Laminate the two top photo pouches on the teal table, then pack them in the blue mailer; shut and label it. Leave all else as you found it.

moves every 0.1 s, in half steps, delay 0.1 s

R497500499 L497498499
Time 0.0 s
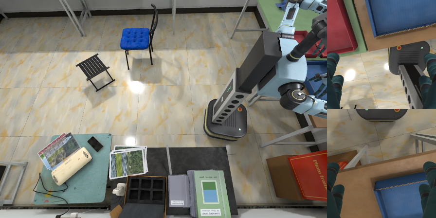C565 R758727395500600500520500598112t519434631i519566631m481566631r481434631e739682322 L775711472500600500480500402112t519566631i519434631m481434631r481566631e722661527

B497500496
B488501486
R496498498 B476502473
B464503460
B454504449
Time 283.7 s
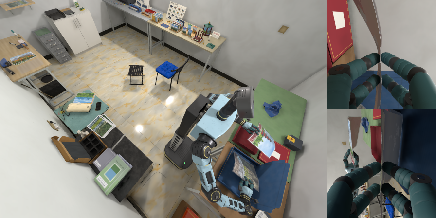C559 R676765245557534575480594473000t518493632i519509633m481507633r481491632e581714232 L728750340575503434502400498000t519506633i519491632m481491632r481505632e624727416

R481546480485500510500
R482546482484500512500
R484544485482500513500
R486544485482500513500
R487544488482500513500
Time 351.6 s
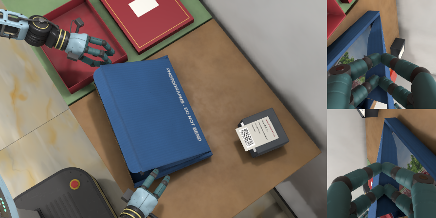C572 R501768285547545576466588468000t518494630i519507630m481510630r481497628e466721170 L461768376587546485547412502000t519506630i519493631m481490631r481503627e351700374

R488518502 L494518486
R484524500508500504500 L492524486e500514494
R482528500 L490530484
R480532500 L488534484
R480536498 L486538484
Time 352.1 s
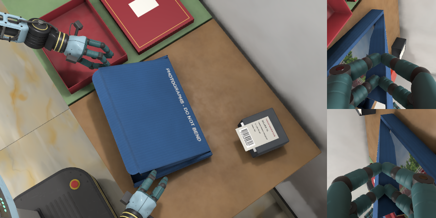C572 R499773284546542578464589473000t518494630i519507630m481510631r481498628e461724170 L460772375588546485547412503000t519506630i519493631m481490631r481503627e350703373

R480538498 L488540484
R480538498 L488540484
R482538500 L490540484
R484536500 L492538484
R486530502 L494532486
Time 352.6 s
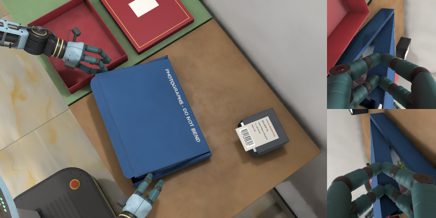C572 R497780283546542578464589473000t518494630i519507630m481510631r481498628e454728171 L457780374588546485547412503000t519506630i519493631m481490631r481503627e350708370

R490522502 L496524486
R490516502 L498516488i500504498
hold
hold
hold
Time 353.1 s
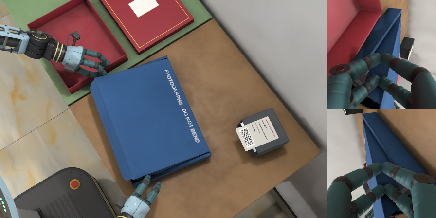C572 R495784282546542578464589473000t518494630i519507630m481511631r481498628e451729172 L456784374588546485547412503000t519506630i519493630m481490631r481503627e350710369

hold
R498498502t500498500i500501500m500500499r500495501 L502500492t500500499i500501499m500501499r500505502
R500496498t500486502i500513502m500512501r500482503 L500498498500502500500t500507500i500494500m500494500r500512503
R504490488498500498500t500478501i500525501m500523501r500469503 L496492506t500514501i500487501m500487501r500519504
R508482478496500498500t500475500i500525500m500525501r500470502 L492484514504500502500t500514501i500486501m500487501r500520504
R512470472494504500500m500522500r500481500 L486472512508498504500r500517503
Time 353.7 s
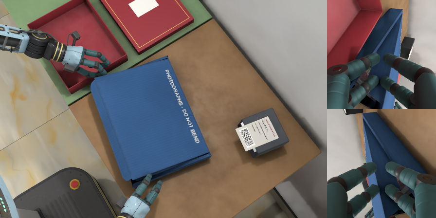C572 R496783282546542578464589473029t518477632i519523632m481523631r481478631e452728171 L455784374587546484547412503014t519516631i519485631m481483631r481514629e350709370

R512460470492508502500m500509500 L480462502512496508500i500496500m500497500r500507501
R512460478494514510500t500498500i500503500m500502500r500498500 L470458474512492514500r500501500
R510464488498522516500 L460456442510488518500r500498500
R508470496502528524500i500499500m500498500 L452458412506484520500m500501500
R506474502504532528500t500501500r500501500 L448460396506484520500t500499500r500498500
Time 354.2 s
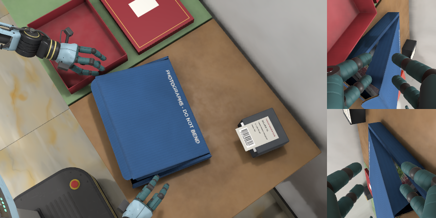C572 R498776277550548572456586473053t518466631i519535631m481536631r481465631e459722167 L450777371584554492554416500026t519522631i519479631m481477632r481523631e342700370

R506474504506534530500 L448462392506482520500
R506476506506536532500m500499500 L452464396504482520500m500501499e460488478
R508476506506536532500m500498500r500501500 L462470416504486516500m500502499r500499500e472496482
R508476506506536532500 L472478438502490512500m500501500e480500486
R508476506508534530500m500499500 L484488464e492500494
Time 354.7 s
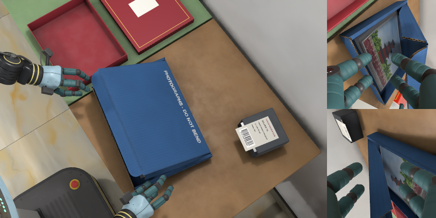C572 R500771278555557561434574491051t518466631i519534631m481534631r481466631e460725171 L440770351576565504565424504026t519521631i519479631m481479631r481521631e334697366

R508476506508534530500 L492494482
R508476506506534530500
R508476506506536532500
R510478508508536530500
R512480510508536528500e486536546
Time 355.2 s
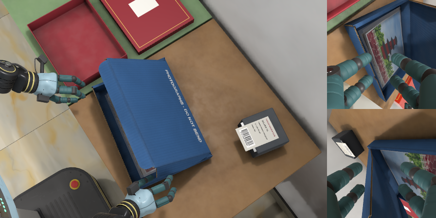C572 R502767279555567550419558513051t518466631i519534631m481533631r481466631e459730177 L439769348574567505567426505026t519521631i519479631m481479631r481521631e333697366

R514486514510538526500
R518490518512538524500
R520492522514540522500
R522494522514540520500
R524494522514540520500
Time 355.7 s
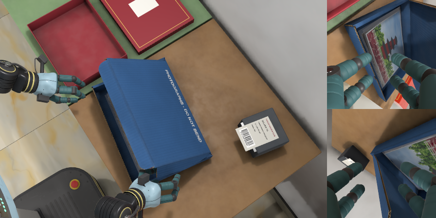C572 R506765283555573541417540539051t518466631i519534631m481533631r481466631e456738189 L439769348574567505567426505026t519521631i519479631m481479631r481521631e334697366

R524494522514542520500
R524492522514542520500
R522494522514540520500
R524494522514540520500
R524494522514540520500
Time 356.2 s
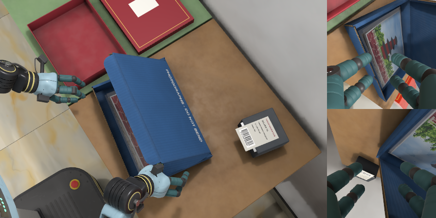C572 R511764288554578532428523565051t518466631i519534631m481533631r481466631e454742203 L439769348574567505567426505026t519521631i519479631m481479631r481521631e334697366

R524494522514540520500
R524494522514540520500
R522494522512540520500
R520494520512538518500
R516494516510530514500
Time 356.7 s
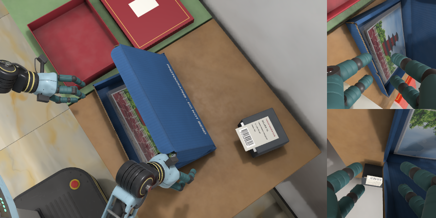C572 R516763292551583525448507585051t518466631i519534631m481533631r481466631e454743216 L439769348574567505567425505026t519521631i519479631m481479631r481521631e333697366

R512496510508522510500
R506498504
R504498500502506504500
hold
R500498498
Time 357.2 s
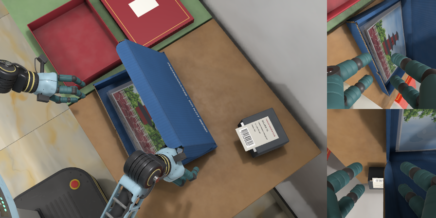C572 R518762294548585522459500591051t518466631i519534631m481533631r481466631e455743221 L439769348574567505566425505026t519521631i519479631m481479631r481521631e333697366

hold
hold
hold
B500501501
B500503502
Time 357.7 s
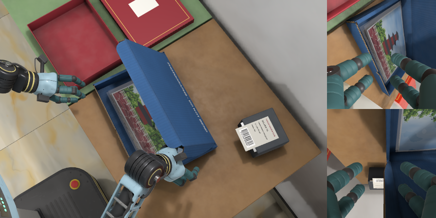C572 R518762294548585522459500591051t518466631i519534631m481533631r481466631e455743221 L439769348574567505566425505026t519521631i519479631m481479631r481521631e333697366

B500504503
B500505504
B501506505
B501508505
B500509506
